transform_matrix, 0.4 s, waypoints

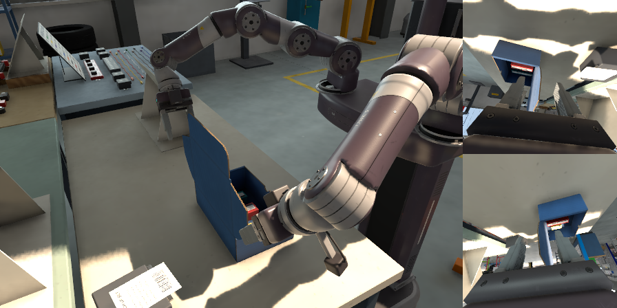R 600 -219 987, 7 64 -76, -100 10 0, 60. L 602 219 988, 6 -65 -76, 100 9 1, 60. Base. Camera 834 581 1404, -37 -77 -52, -89 45 -3
right matrix: -0.070 -0.995 0.066 0.600 -0.758 0.096 0.645 -0.219 -0.648 -0.005 -0.762 0.987; gripper: 0.060
left matrix: -0.063 0.996 0.064 0.602 0.756 0.089 -0.649 0.219 -0.652 0.008 -0.758 0.988; gripper: 0.060
base: 0.000 0.000 0.000

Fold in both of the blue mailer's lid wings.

right matrix: -0.005 -1.000 -0.006 0.607 -0.739 0.000 0.674 -0.215 -0.674 0.008 -0.739 0.989
left matrix: 0.002 1.000 -0.007 0.608 0.735 -0.007 -0.678 0.216 -0.678 -0.004 -0.735 0.990
base: 0.000 0.001 -0.001
